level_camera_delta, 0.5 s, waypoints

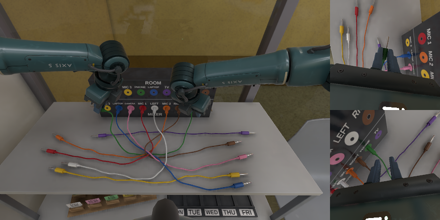R 106 381 425, 29 87 39, 80 0 -61, 23. L -215 339 400, -45 88 16, 34 0 94, 13. Base. Head 0 41. Camera 1282, 0 66 75, 100 0 0

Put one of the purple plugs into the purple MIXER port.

R614517490500554500500 L590480514500569499487 B500500500
